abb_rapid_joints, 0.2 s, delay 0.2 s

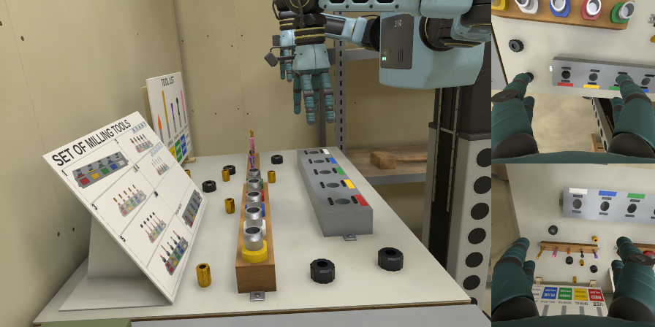R joints 107 32 -87 107 108 -97 -14, 405 -72 304, 0 0 -100, 0 100 0, 112, tips 19 -66 131, 19 66 131, -19 66 131, -19 -66 131. L joints 102 71 -91 110 97 -98 130, 435 316 253, 0 0 -100, 0 -100 0, 112, tips 19 66 131, 19 -66 131, -19 -66 131, -19 66 131. Torso joints 717. Base. Camera 601 1036 376, -2 -96 -29, -99 5 -9
T_ROB_R: MoveAbsJ [107.3,32.5,-87.2,107.4,107.6,-97.0,-13.6], vmax, fine, tool0;
T_ROB_R: g_MoveTo 111.7;
T_ROB_R: Set_thumb [18.6,-65.8,131.2];
T_ROB_R: Set_index [18.6,65.7,131.2];
T_ROB_R: Set_middle [-18.6,65.7,131.2];
T_ROB_R: Set_ring [-18.6,-65.7,131.2];
T_ROB_L: MoveAbsJ [101.6,71.1,-90.9,110.4,97.1,-98.1,129.8], vmax, fine, tool0;
T_ROB_L: g_MoveTo 111.7;
T_ROB_L: Set_thumb [18.6,66.1,131.0];
T_ROB_L: Set_index [18.6,-66.1,131.0];
T_ROB_L: Set_middle [-18.6,-66.1,131.0];
T_ROB_L: Set_ring [-18.6,66.1,131.0];
Set_torso [717.1];
Set_base [0.0,0.0,0.0];

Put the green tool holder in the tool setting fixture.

T_ROB_R: MoveAbsJ [107.3,32.4,-87.2,107.3,107.6,-97.0,-13.7], vmax, fine, tool0;
T_ROB_L: MoveAbsJ [100.6,68.7,-91.3,108.8,96.5,-96.9,130.5], vmax, fine, tool0;
T_ROB_L: g_MoveTo 92.4;
T_ROB_L: Set_thumb [18.6,54.1,131.0];
T_ROB_L: Set_index [18.6,-54.1,131.0];
T_ROB_L: Set_middle [-18.6,-54.1,131.0];
T_ROB_L: Set_ring [-18.6,54.1,131.0];
